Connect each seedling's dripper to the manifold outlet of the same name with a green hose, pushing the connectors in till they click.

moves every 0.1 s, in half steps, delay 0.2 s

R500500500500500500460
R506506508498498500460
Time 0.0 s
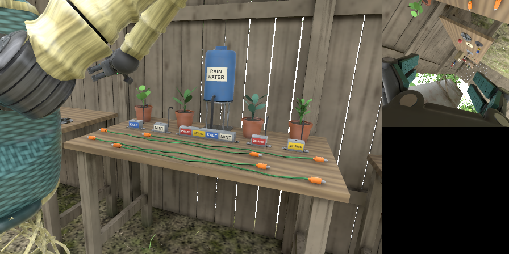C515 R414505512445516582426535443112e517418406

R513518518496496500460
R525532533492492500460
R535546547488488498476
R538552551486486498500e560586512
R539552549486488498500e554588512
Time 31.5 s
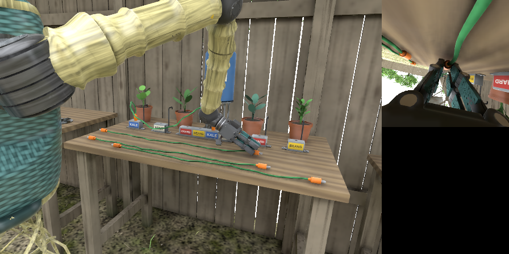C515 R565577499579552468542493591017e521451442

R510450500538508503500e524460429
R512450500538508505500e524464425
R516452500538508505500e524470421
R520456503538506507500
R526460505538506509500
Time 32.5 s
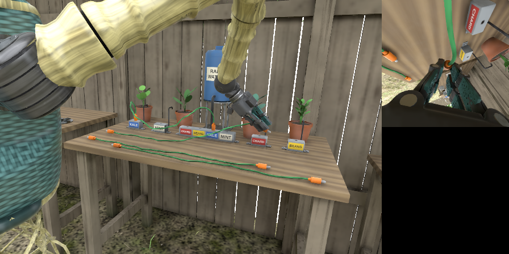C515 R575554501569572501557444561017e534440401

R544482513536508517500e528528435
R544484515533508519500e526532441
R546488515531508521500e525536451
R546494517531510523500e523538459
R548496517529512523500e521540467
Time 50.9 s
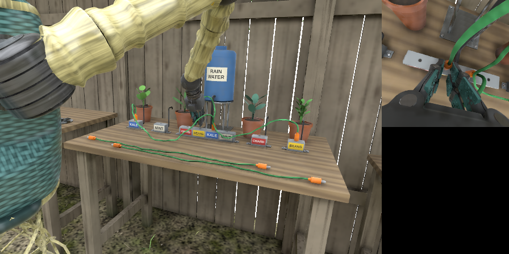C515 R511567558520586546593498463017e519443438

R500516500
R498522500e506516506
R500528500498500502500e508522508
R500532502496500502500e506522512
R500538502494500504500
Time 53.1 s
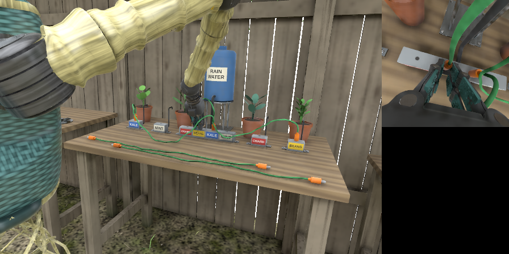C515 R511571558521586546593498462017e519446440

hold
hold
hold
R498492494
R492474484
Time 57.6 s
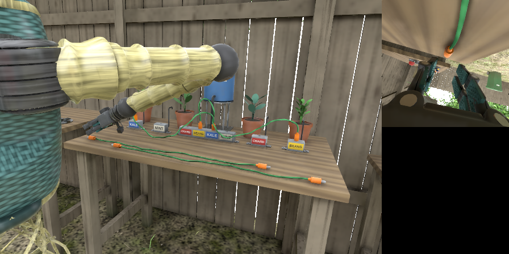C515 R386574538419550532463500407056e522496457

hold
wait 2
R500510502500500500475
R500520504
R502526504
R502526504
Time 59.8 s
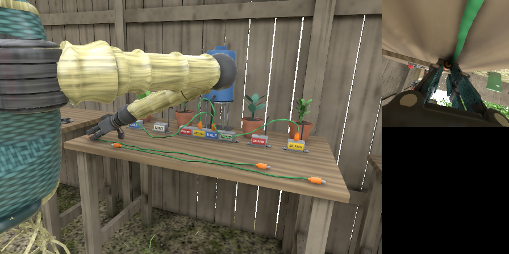C515 R386581539420550532463500407017e522501458

R502448502513492482500e484408508
R504438504517488476500e472380509
R506434504519486473500e462370507
R516434508519484471500e462370497
R522436513519484471500e462384491
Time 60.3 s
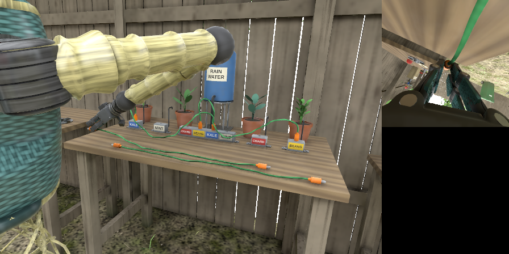C515 R388566540426559533473518405017e516475459

R528440515517486468500e466398485
R533446519517486468500e468410483
R539454523517486468500e475424481
R543460525517486468500e477434481
R547466527515486468500e476444483
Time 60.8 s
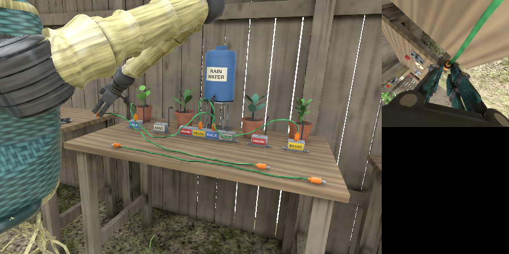C515 R396551545441573534494539408017e508449455

R549470529515484468500
R551476530513484468500
R555480532513484466500
R555486532513484466500e476464495
R557490534511484466500e478472497
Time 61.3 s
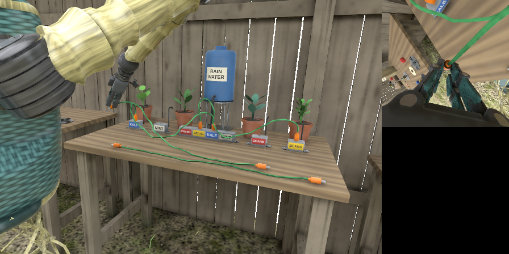C515 R410544552458583537521548415017e503437451

R559494532511484466500e478476499
R559496534509484466500e480480501
R559498534509482468500
R559500534507482468500
R559502532507480468500
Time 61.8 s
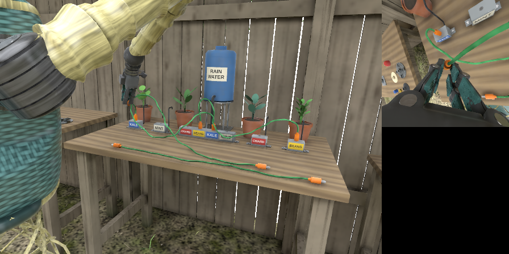C515 R426542561478589540549546425017e499432451

R559504534507480466500e484494510
R561510534505480468500
R559514532505478470500
R559518532505476470500
R557522530503476468500e487508518
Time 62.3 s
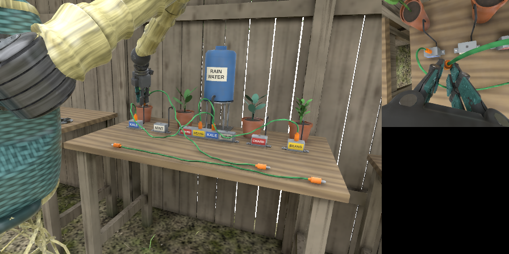C515 R443544570496591542574531440017e495432454

R553532530503476470500e489514520
R549544525503476472500e487516524
R537550519505476474500e483514524
R526548513505476474500e479510523
R514542506503480480500
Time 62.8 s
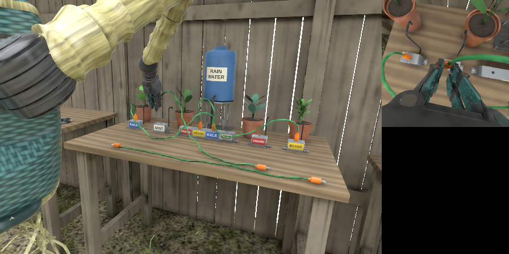C515 R457554578510588546591511460017e493436460

R506532502502484486500
R504522500500492492500
R500512498
hold
hold
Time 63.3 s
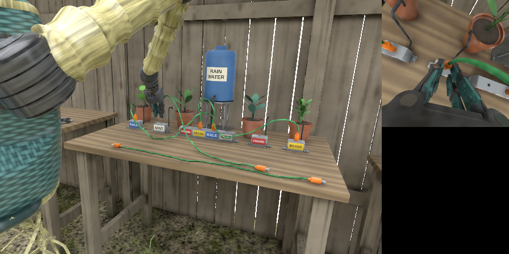C515 R459562579514586548596500471017e489438464

R500500500
hold
hold
hold
hold
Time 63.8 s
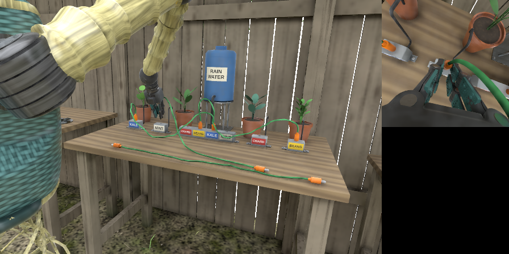C515 R459562579514587548596500471017e489438464

hold
hold
R500508498502500500500
R502516498
R500518498
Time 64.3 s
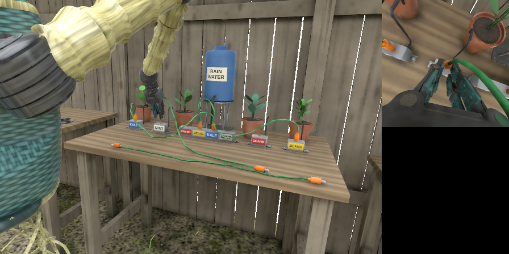C515 R459563578514586548596500471017e489438464

R500518500
R500516498
R500514498502500498500
R500514500
R500516500500500500500
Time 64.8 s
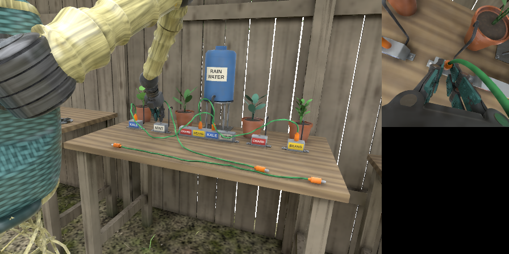C515 R459568578515586549596500471017e488440466

R500520500498500502500e508518506
R500526500496500502500e508522508
R500532502e504524512
R500536502494500500500e504526514
R500540502492500502500e504528514
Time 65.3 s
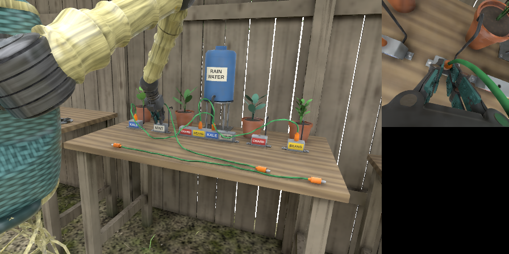C515 R459571578514586550596501471017e488442467

R500540500e504526512
hold
hold
R500528500492500502500
R500518500494500502500
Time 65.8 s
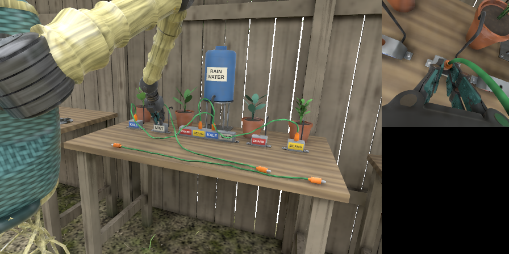C515 R459572578515585550596500471017e488443468

R498506498496500502500
R498496498498500500500
R498494498
hold
hold
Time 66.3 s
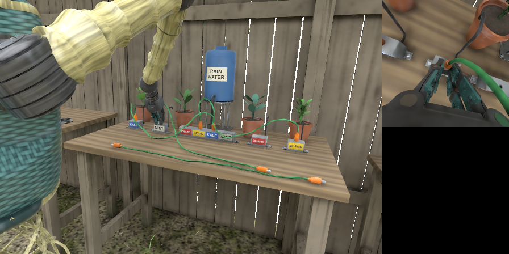C515 R459572578515586549596500471017e487442467

R498494498500500500513
hold
hold
hold
R498492496
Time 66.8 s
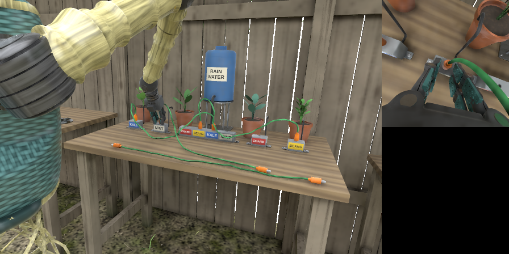C515 R459571578515586549596500471030e488441467

R494472484
R491448470e507458466
R487426458e509444452
R494418446498498498500e512436440
R502416438494494496500e514434432
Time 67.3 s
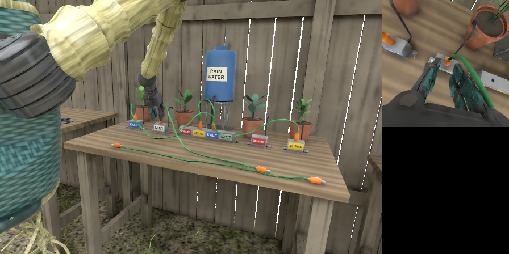C515 R458561572515586549596500471030e488433460

R518424431490488492500e522440427
R536436423486482486500e530450423
R552450418482478483500e536462423
R562462418481478481500e538470425
R568470418479478479500e534476429
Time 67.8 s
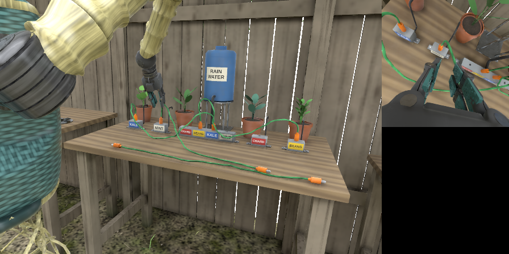C515 R464542553517588544598489484030e495418440

R572478420477480477500e530480435
R576482420475480477525e528484441
R578486422475482477500e524486445
R580490424475482479500e518486448
R582492424473484479500e513488454
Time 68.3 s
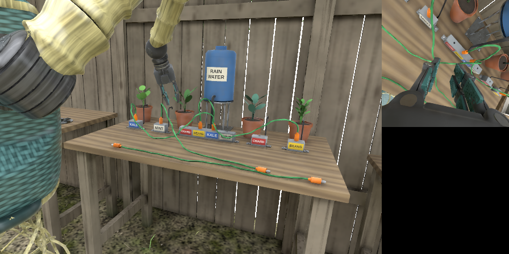C515 R483535531528591530595469507056e503412423

R582494426473486479500e511490460
R582498426471486479500e509492464
R582500428469486479500e507492470
R582500430469488481500e505492476
R582502430468490483500e503494480
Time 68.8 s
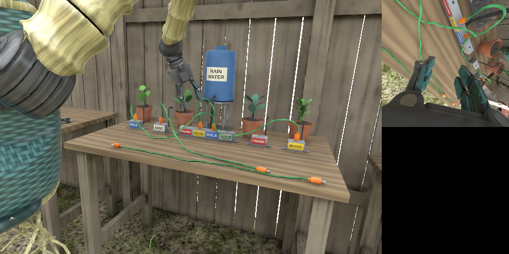C515 R505534511541590512585457530055e506410411

R582504430468490483500e502496484
R584506430466490483500e504500488
R582510430464490485500e504502494
R580516432464490487500e504504502
R580518434466492487500e504506506
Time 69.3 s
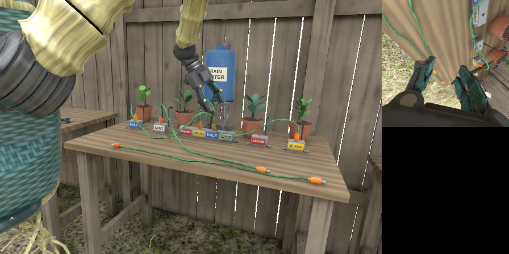C515 R527535492553584491575458551055e508409406

R580524434466492487500e506510514
R580530434464492489500e507514520
R576538438464492489500e509520530
R572550442464490491500e513530538
R566560446464490491500e515538550
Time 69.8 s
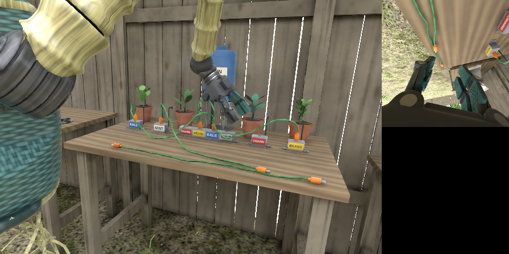C515 R548542475563573471566470569055e510413409

R559572452464490491500e516550565
R547580463464490493500e514560576
R535584475466490495500e509566584
R520574487470492495500e506564578
R510558494476494495500e502554564
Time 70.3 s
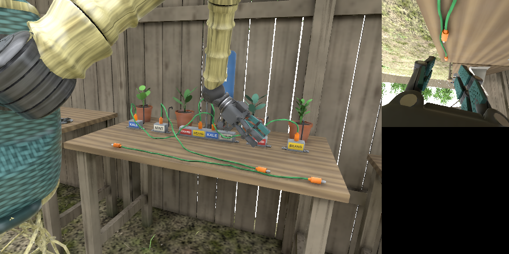C515 R562562463570557456558491581055e514426425

R502542498484496498500e503540544
R500524500
R500512498
hold
hold
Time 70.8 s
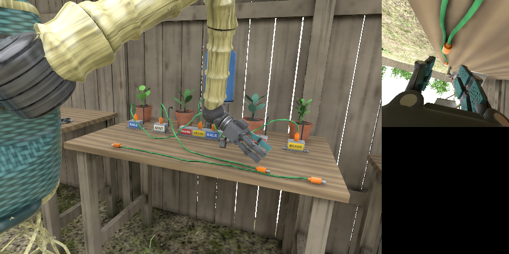C515 R563572463572550452556500583055e515435436

hold
R496512496498500498472
R494522492498502496500
R494528492498502496500
R494526494498502496500
R494524494498502496500
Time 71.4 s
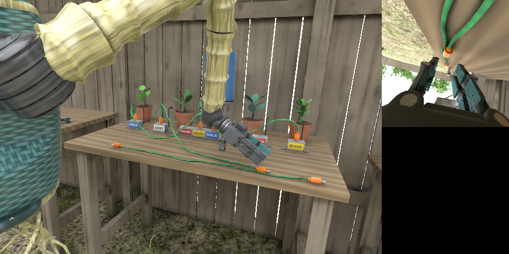C515 R563575461573548451556500583027e515439439

R498518498e506518508
R500510502
R500506502
R504502508
R508500514
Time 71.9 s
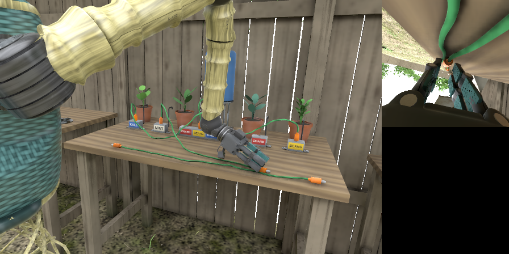C515 R562580461573546450557499582027e516443442

R510500514
R510502512
R506506508
R502510504
R500512502500500500472
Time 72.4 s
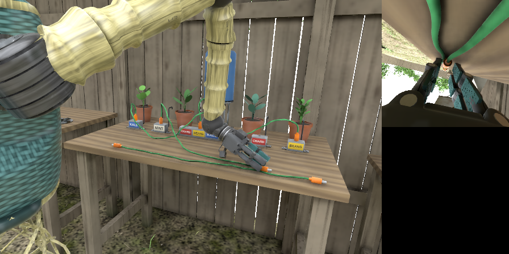C515 R564580464573546449557500582028e515444443

hold
hold
hold
hold
hold
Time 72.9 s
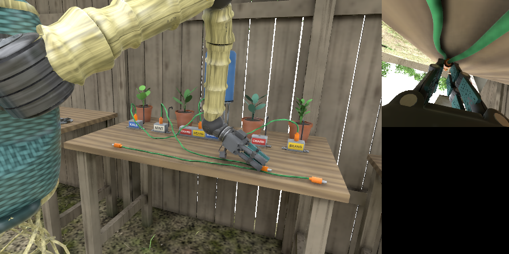C515 R564581463573545448557501582017e515445444

R504496504506500502500e506490484
R504478504508500502500e505474472
R502452500516504500500e503454454
R496430500522508501500e502436438
R494418504530510503500e502426420
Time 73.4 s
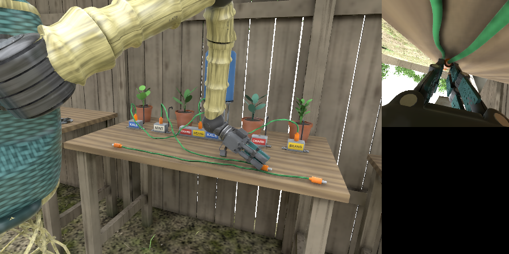C515 R565578464572548450558498582017e516440439

R496416508534510503500e501426408
R496416514536510505500e501434404
R493416520536512505500e499442406
R491418528536512505500e499452414
R489424536536510507500e498462422
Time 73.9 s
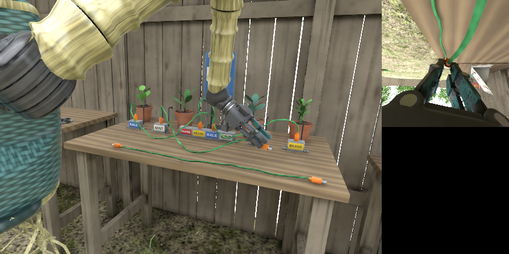C515 R563556466567564461565476572017e516421415

R489430546536510507500e500470432
R486438552536510509500e504482444
R484446562536510509500e505492456
R484454568536510511500e507500468
R482466571534510513500e511506480
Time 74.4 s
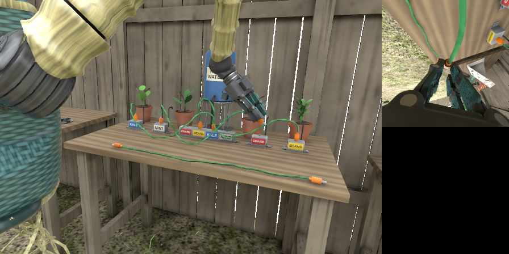C515 R560537478559578479574459554017e516414398

R482472577534512513500e514512490
R480482579534512513500e516518500
R480490583534512515500e518520507
R480498583534514517500e520524513
R479502585532514517500e519528519
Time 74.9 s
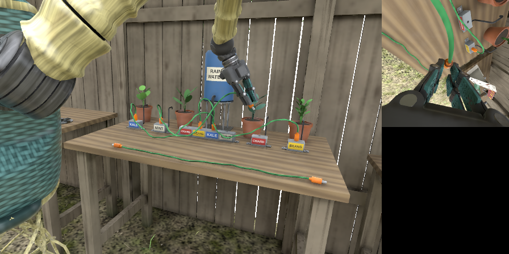C515 R555529499548588499584455531017e519417396

R477510585531514519500
R477514585529516519500
R478524583529518519500
R478534583527518521500e519540537
R478546577527518521500e523548539
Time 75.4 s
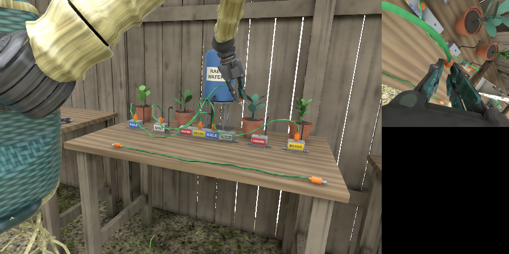C515 R550530522534592518593465506017e523425404

R482558567525520521500e521548539
R482572555525522521500e517546537
R485580546523524521500e517546535
R487582532521524519500e515542526
R491576520520522517500
